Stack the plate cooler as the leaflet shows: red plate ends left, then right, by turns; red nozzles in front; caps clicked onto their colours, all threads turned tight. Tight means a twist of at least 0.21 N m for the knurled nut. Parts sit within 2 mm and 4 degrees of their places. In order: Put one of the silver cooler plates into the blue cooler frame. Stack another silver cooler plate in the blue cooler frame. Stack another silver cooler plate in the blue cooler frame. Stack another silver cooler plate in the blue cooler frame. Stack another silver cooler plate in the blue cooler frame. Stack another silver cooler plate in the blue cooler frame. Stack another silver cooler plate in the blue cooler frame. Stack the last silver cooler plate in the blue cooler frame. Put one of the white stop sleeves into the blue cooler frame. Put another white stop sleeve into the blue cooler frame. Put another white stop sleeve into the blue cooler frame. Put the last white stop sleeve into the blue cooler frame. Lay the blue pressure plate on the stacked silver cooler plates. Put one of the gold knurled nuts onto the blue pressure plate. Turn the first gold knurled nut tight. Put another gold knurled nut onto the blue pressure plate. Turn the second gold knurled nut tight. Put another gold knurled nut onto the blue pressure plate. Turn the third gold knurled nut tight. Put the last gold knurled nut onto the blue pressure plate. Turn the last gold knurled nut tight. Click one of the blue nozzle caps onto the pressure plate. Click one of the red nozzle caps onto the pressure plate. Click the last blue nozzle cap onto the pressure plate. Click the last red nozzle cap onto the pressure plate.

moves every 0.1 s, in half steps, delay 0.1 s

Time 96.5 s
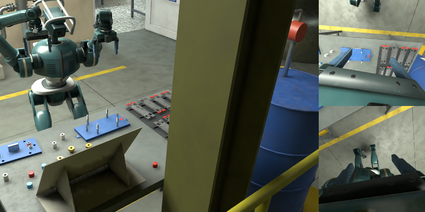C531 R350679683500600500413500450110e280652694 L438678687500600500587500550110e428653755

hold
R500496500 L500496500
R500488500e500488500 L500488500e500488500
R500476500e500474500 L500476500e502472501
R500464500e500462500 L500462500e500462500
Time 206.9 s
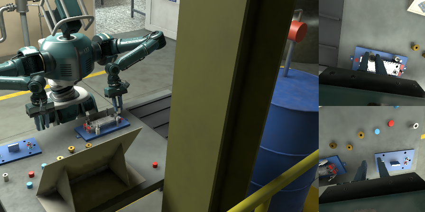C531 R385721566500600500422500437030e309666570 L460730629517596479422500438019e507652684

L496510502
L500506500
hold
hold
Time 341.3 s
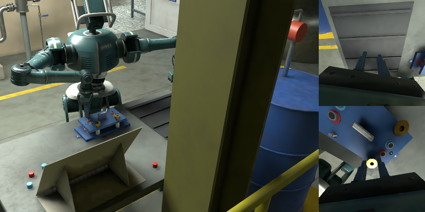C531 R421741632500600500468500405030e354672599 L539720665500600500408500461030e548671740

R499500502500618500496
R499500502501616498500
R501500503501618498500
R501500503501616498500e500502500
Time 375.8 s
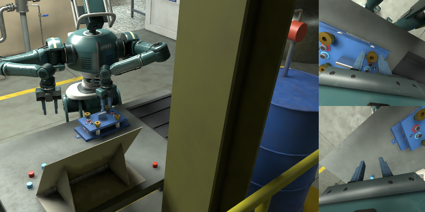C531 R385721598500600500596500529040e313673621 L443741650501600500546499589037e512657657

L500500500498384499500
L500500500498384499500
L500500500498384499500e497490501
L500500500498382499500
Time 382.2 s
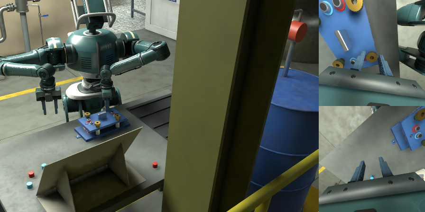C531 R385721598500600500596500529040e313673621 L443741650500600500451500587038e512656657

L499500502498382499500
L499500502500382500500
L500500500500384500500e497492501
L501500498500384500500
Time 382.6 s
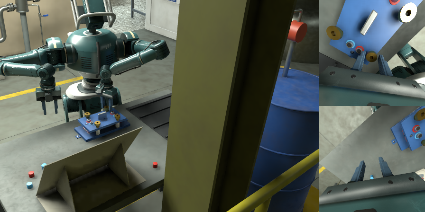C531 R385721598500600500596500529040e313673621 L443741650500600500404500528038e511654657

L500500500500384500500e495486502
L500498500498384499500
L500498500498382499500
L500500500499384502500
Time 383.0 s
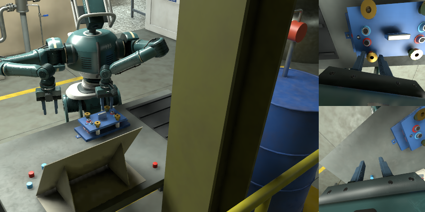C531 R385721598500600500596500529040e313673621 L443741650500600500418500443038e510651657

L500502500499390502500
L500500500500414500500e491488500
L500500500500440500500
L500500500500468500500
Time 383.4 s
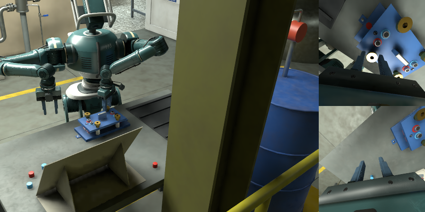C531 R385721598500600500596500529040e313673621 L443741650500600499473499404038e509649658

L500500500
hold
hold
L500500500500526500488
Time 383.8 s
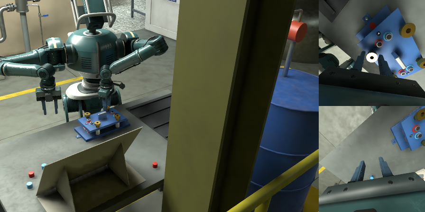C531 R385721598500600500596500529040e313673621 L443741650500600500475500403038e509649658

L500500500500554500500
L500500500500582500500
L500500500502604501500
L500500500502614501500e504510500
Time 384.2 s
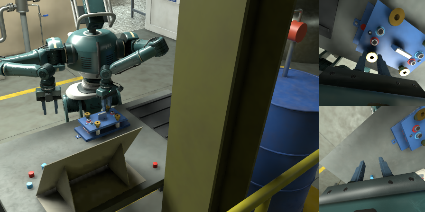C531 R385721598500600500596500529040e313673621 L443741650500600500425500434029e510652657

L500500500500616500496
L500500500500618500500
L500500500500618500500
L500500500500616500500e503506499
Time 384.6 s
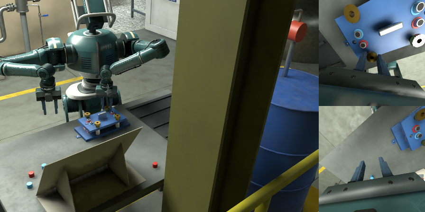C531 R385721598500600500596500529040e313673621 L443741650500600500401500515029e511654657

L500500500500618500500
L500500500502618501500
L500500500502618501500
L500500500502618501500e503506499
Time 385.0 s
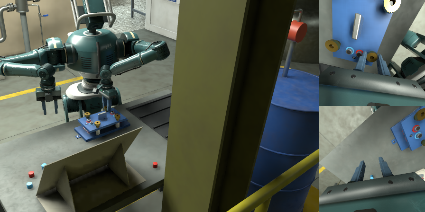C531 R385721598500600500596500529040e313673621 L443741650500600500460500592029e512656657

L500500500500618500500
L500500500502616501500
L500500500502616501500e500504500
L500500500502616501500
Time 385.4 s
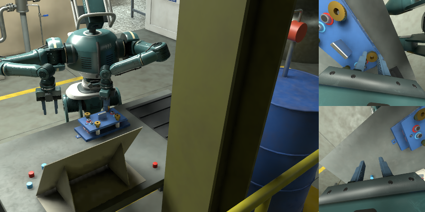C531 R385721598500600500596500529040e313673621 L443741650500600500535500594029e512657657

L500500500502616501500
L500500500502618501500
L500500500500618500500e498502499
L500500500500618500500
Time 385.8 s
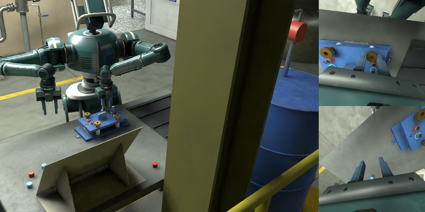C531 R385721598500600500596500529040e313673621 L443741650501600500598499521029e513658657

L500500500502618501500
L500500500502618501500
L500500500502616501500e500502500
L500500500500616500500
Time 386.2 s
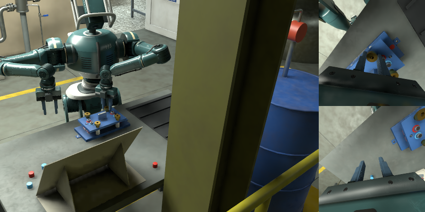C531 R385721598500600500596500529040e313673621 L443741650501600500578500438029e513660657

L500500500500612500500
L500500500502590501500
L500500500502558501510
L500500500500508500508
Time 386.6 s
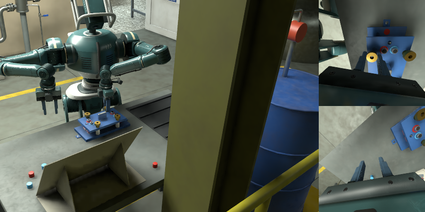C531 R385721598500600500596500529040e313673621 L443741650500600500533500406039e514661657

L500500500500460500500e500496500
L500500500500420500500
L500502500500394500500e496490500
L500502500500384500500
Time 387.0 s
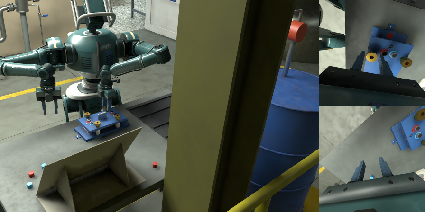C531 R385721598500600500596500529040e313673621 L443741650500600500576500435037e513660657

L500498500498382499500
L500498500498382499500
L500500500500384500500
L498500499500384500500e500494500
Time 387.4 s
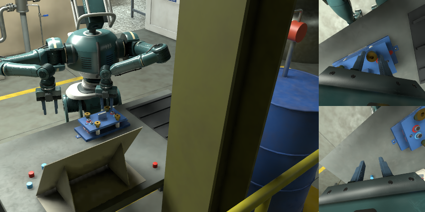C531 R385721598500600500596500529040e313673621 L443741650500600500598500519037e513659657

L498500499498384499500
L500500500498384499500
L502500501500382500500e499492502
L502500501500382500500
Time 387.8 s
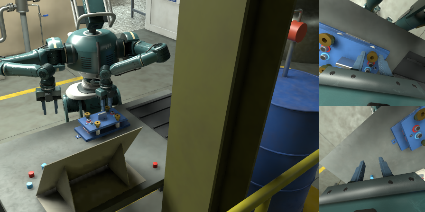C531 R385721598500600500596500529040e313673621 L443741650500600500547499588037e512658657

L500500500498384499500
L498500499498384499500e496492500
L498500499500384500500
L500500500500384500500
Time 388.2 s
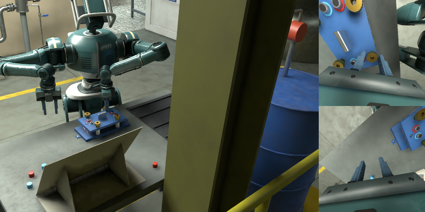C531 R385721598500600500596500529040e313673621 L443741650500600501452500588037e512656657

L502500501498384499500e497490501
L500500500498384499500
L500500500500382500500
L500500500500384500500e497490501
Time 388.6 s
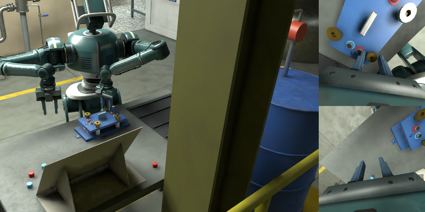C531 R385721598500600500596500529040e313673621 L443741650500600500402500518037e511655657

L500500500498384499500
L500500500498384499500
L500500500500384500500e493488501
L500500500500384500500
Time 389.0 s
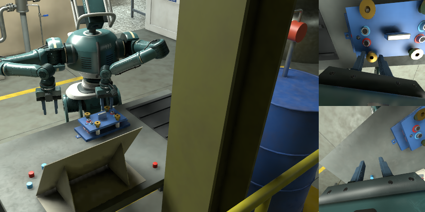C531 R385721598500600500596500529040e313673621 L443741650500600500417500445037e510652657

L500500500500388500500
L500500500500414500500
L500500500500444500500
L500500500500472500500
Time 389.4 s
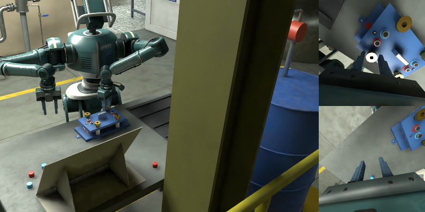C531 R385721598500600500596500529040e313673621 L443741650500600500470500405037e509651657

hold
hold
L500500500500524500488
L500500500500552500500e498500499
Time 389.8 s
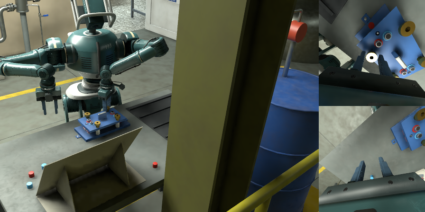C531 R385721598500600500596500529040e313673621 L443741650500600500459500409031e509651657

L500500500500584500500
L500500500500606500500
L500500500500614500500
L500500500502618501500
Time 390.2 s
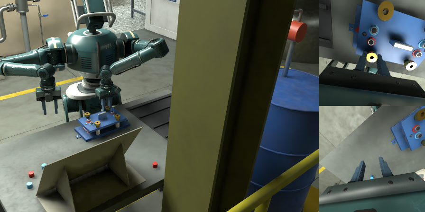C531 R385721598500600500596500529040e313673621 L443741650500600500411500454029e510653657

L500500500502618501500e500506500
L500500500500616500500
L500500500500616500500
L500500500500618500500
